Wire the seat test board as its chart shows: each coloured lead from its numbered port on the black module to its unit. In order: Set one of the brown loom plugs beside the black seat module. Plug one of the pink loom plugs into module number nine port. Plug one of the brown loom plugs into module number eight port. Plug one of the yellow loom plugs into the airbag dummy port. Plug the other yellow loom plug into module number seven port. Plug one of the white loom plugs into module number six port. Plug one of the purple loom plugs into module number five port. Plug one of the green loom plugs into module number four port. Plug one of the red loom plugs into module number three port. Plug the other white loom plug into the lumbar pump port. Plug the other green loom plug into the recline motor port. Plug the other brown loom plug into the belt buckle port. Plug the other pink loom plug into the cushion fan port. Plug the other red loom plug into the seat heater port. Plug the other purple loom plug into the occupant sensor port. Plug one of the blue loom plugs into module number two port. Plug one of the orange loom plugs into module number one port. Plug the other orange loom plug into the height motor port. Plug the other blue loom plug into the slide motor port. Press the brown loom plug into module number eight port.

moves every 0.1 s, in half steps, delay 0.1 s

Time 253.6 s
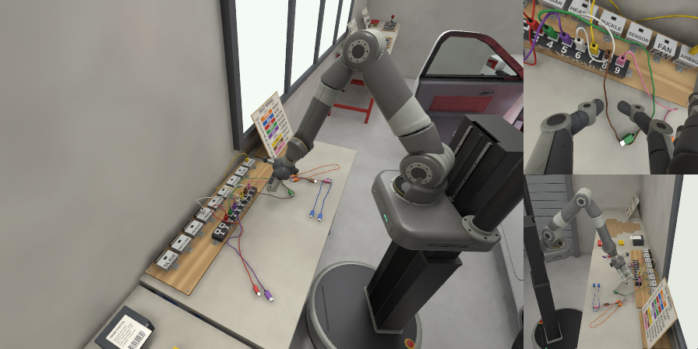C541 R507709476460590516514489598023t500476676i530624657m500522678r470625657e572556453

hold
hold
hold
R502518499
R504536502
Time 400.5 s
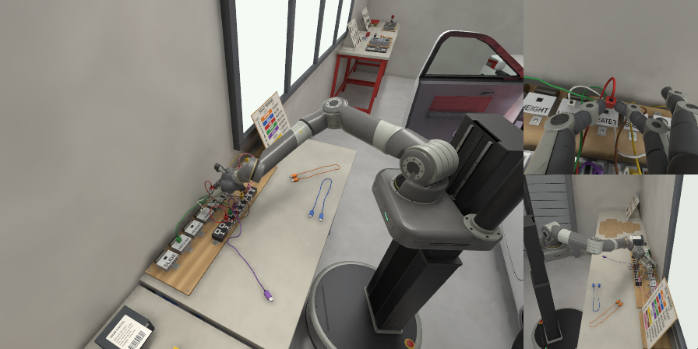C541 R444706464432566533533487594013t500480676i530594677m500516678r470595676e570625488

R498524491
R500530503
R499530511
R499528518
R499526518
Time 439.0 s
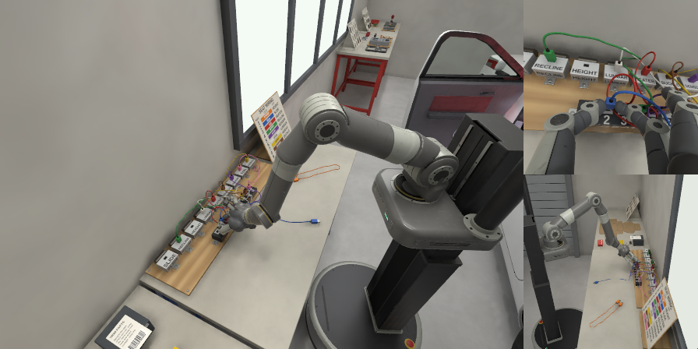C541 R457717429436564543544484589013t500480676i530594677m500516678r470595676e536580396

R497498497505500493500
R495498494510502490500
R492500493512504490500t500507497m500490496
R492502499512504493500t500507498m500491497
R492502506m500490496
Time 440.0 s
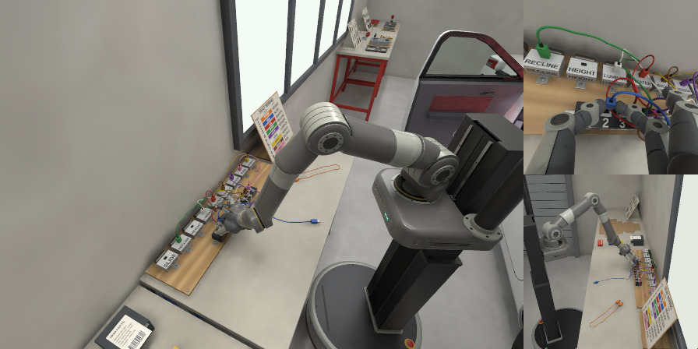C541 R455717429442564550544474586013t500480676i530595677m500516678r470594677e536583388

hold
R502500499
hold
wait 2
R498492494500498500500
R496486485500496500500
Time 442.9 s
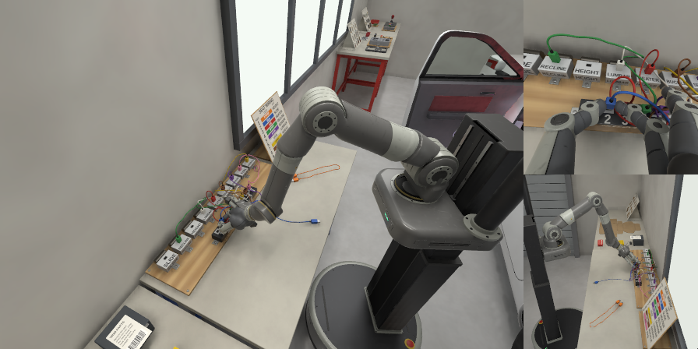C541 R457718429434566536541491591013t500480676i530594677m500516678r470593677e536579402

R520502515
R528500521499494498500t500508497m500488496
R528500521499492498500t500510497i500501499m500486495
R518502516498494501500t500511496m500484494
R506502508t500512495m500482492
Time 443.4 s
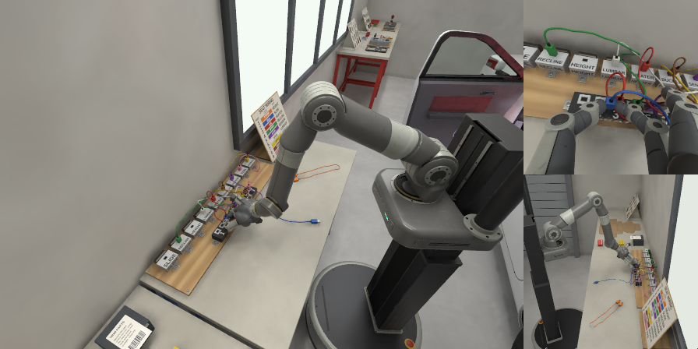C541 R462718433432566533536490593013t500480676i530593677m500516678r470593677e537577408

R493502495502506499500t500514494m500480491
R482502484502510499500t500515494
R476502483502508499500t500512496m500483493
R476502489502506499500t500513495m500481492
R480500498502504499500t500514495m500480491
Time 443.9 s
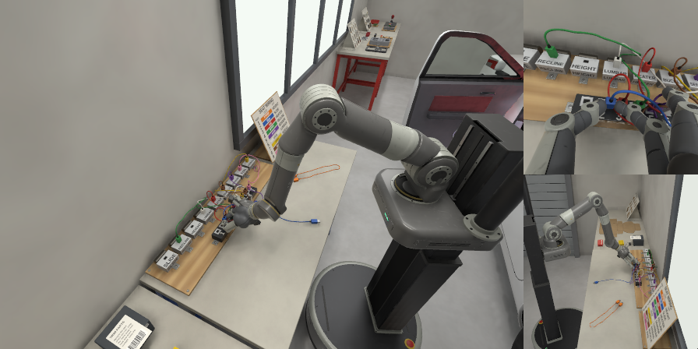C541 R460718431434566536539489591012t500481676i530595676m500516678r470594677e536578404

R484500503502504499500t500513495i500499500m500482492
R488500504t500514494m500480491
hold
R500498497498498501500
R505498491497496503500
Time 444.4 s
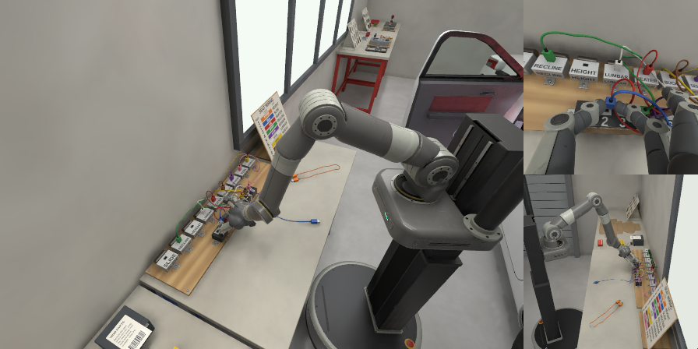C541 R457718431436566538542488590012t500480676i530594676m500515677r470594677e535580400

R504500492t500513495m500483493
Rt500509497m500489496r500499500
R499500498t500507497m500491497
Rt500507498m500491497
hold
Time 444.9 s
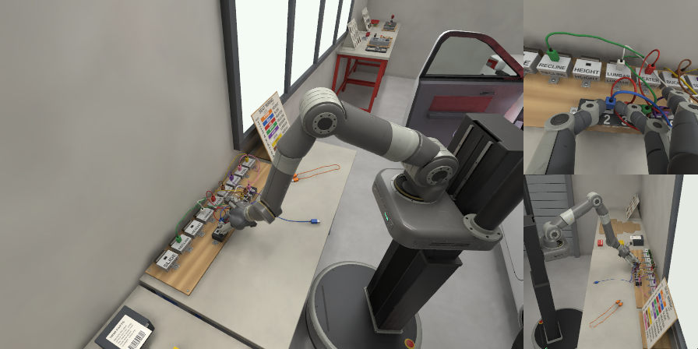C541 R457718429434566537540490591013t500480676i530594676m500516678r470594676e536579402

hold
R500500500500498500500
R502502499500496500500
R500504500
R500506500500498500500
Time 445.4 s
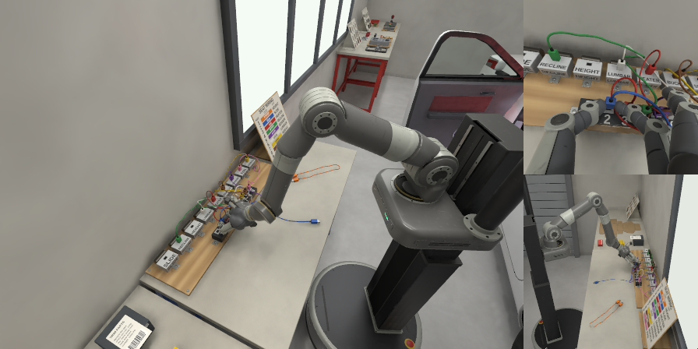C541 R457718429434566536539490591013t500480676i530594676m500516678r470594676e536579402

R500508500500496500500
R500510500
Rt500509497m500489496r500501500
Rt500510496m500486495
Rt500511496m500484494
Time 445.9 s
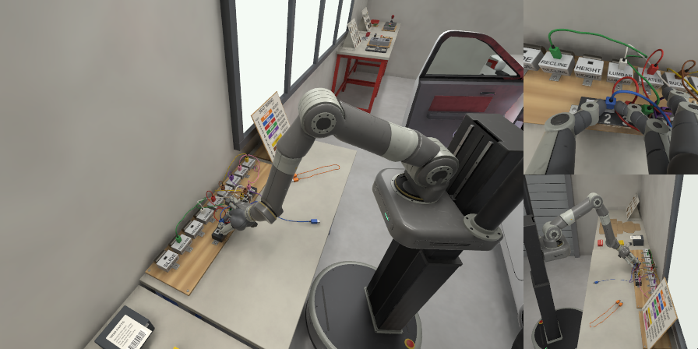C541 R457719429433566535537489592013t500480676i530594676m500516678r470595676e535580403

Rt500513495m500482493r500499500
Rt500514495m500481492
Rt500514494m500480491
Rt500517493i500501500m500476489r500501500
R498512501502506499500t500523489m500467483
R497518500502512499500m500466482
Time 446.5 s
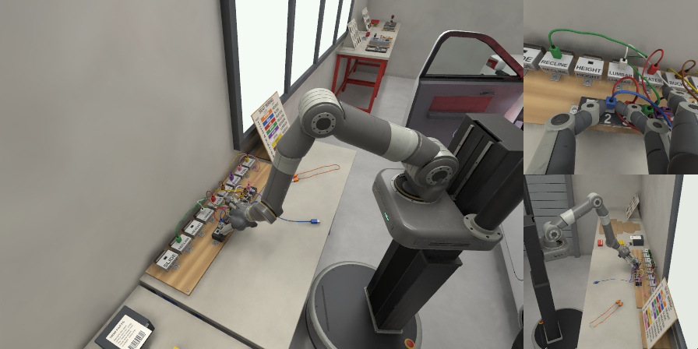C541 R457719429433566535537489592012t500481676i530594676m500516677r470595676e535580403

R497524500503512497500t500523489r500499500
R497526503503510497500i500499501
R497528503502506496500
R498530504
R498530504
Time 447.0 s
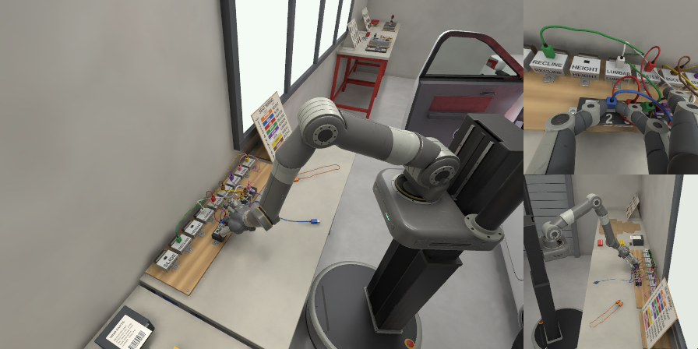C541 R457721428437565542544485589011t500483675i530596676m500517677r470595676e534584395

hold
hold
hold
R500510503
R500500500499502498500
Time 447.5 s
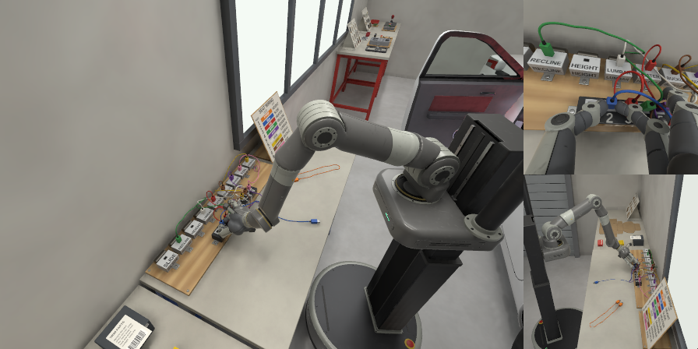C541 R457722428437565543544485588011t500483675i530595676m500517677r470595676e534585395

R500500500t500515494i500507496m500473488r500507497
Rt500504498i500517491m500490496r500520489
Rt500496501i500528482m500502500r500523486
Rt500495501i500525483m500503500r500522485
Rt500495501i500520484m500503501r500513489
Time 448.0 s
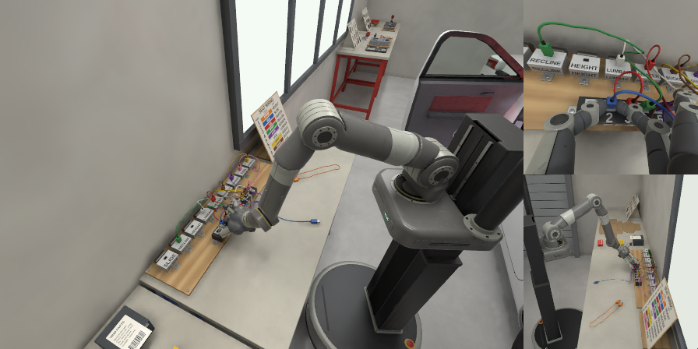C541 R457722428438565543545485588014t500481675i530614666m500518678r470615665e534584395

R500500500i500513488m500503501r500507494
R506492498t500499500i500509491
R514484491t500498500i500506494m500504500r500505496
R525474483i500498502
R535462477i500496504m500501500
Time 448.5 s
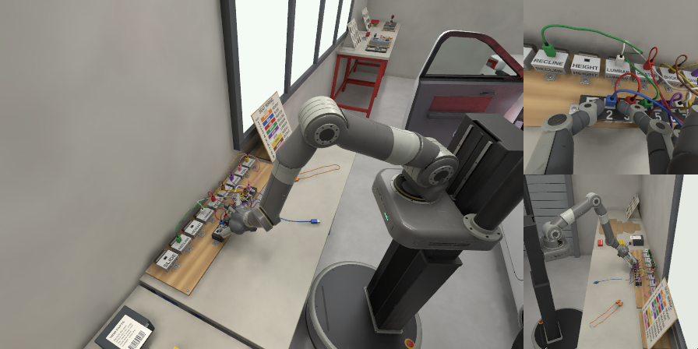C541 R459719427438565543545485588022t500477676i530630652m500522678r470623659e535582394

R542442476i500495505r500503497
R547426482496502498500
R555422502481508492500r500502498
R565432527463516486500r500499500
R566458560453522484500r500499501
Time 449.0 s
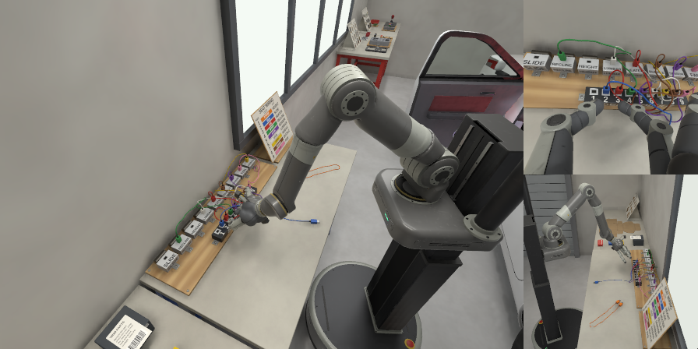C541 R473701423441571538548493587024t500476676i530625657m500523678r470626655e547563394

R561484582452526482500r500499501
R557502590455530482500
R557506593456532484500
R557508593459536484500
R560508596462540485500
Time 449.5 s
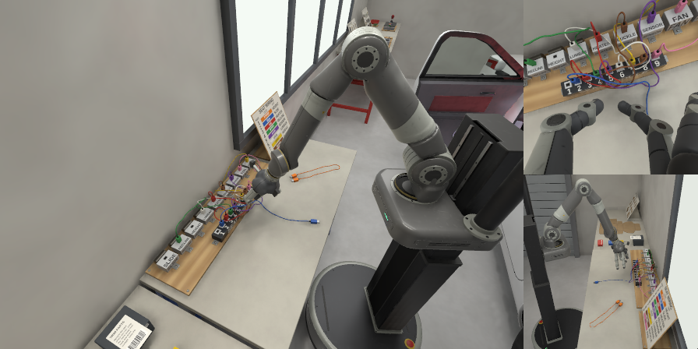C541 R488699442459589519568516571024t500476676i530625657m500522678r470625656e560549420

R556508591464542488500e508506545
R559510591467546488500e504510546
R560510593471548490500
R559510592474548493500
R560510590475550497500
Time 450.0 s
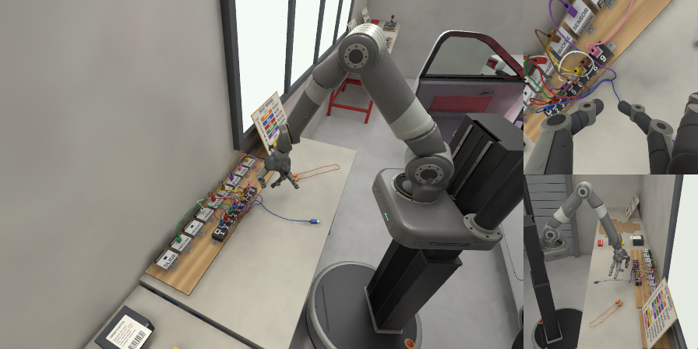C541 R507701470474597501594525524024t500476676i530625657m500522678r470625656e563550433

R560510590477550500500
R560508590476548502500
R560508590473548504500
R562510589469546507500
R563510591468544508500
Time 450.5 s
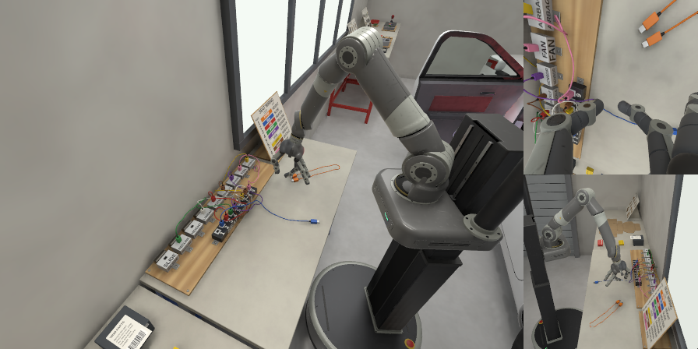C541 R523704495471595490592525471024t500476676i530625657m500522678r470625656e567555450

R561510592464540509500
R560512590459536507500
R562522589457532507500e545580603
R557532583455530508500
R539550558459524507500
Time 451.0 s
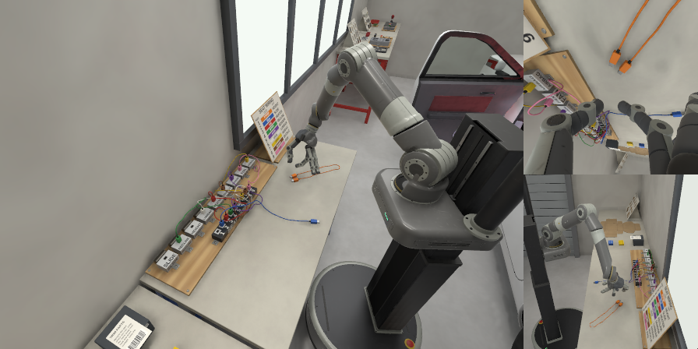C541 R540708519457585468573511433024t500476676i530625657m500522678r470625656e576571475

R520564528470516504500
R503556507484510503500
R501538502497504503500
R502518499
hold
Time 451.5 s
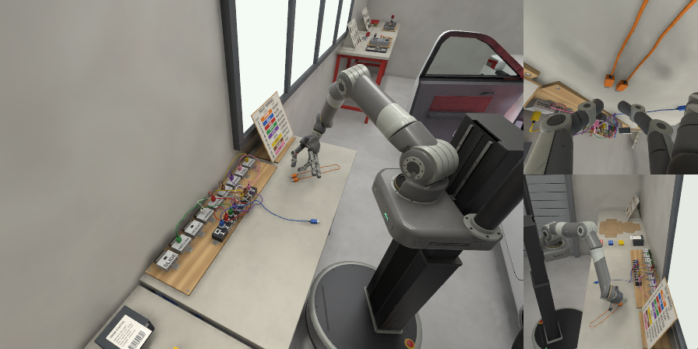C541 R544721525451576457565499424024t500476676i530625657m500522678r470625656e582593490

hold
hold
hold
R500512500
R500526500
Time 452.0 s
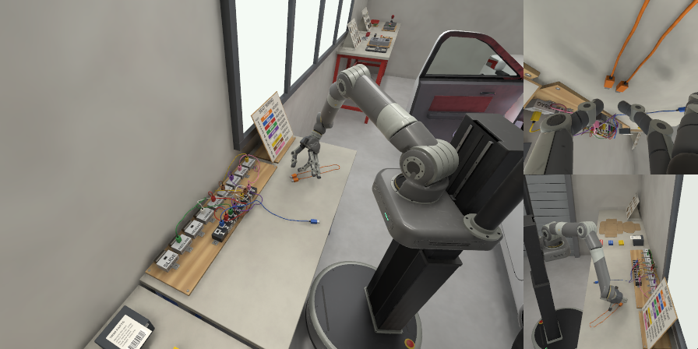C541 R544721525451576458565500424024t500476676i530625657m500522678r470625656e582593490

R500534500
R501536502
R502536499
R500532500
R500522500
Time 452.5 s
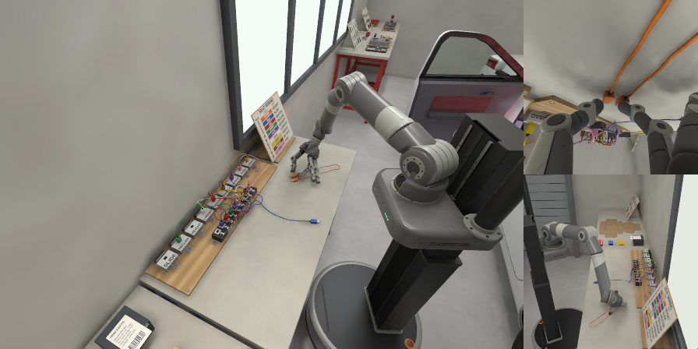C541 R544731525451576457565500424024t500476676i530625657m500522678r470625656e582601492

R500514500
hold
hold
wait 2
Rt500505500m500495500
hold
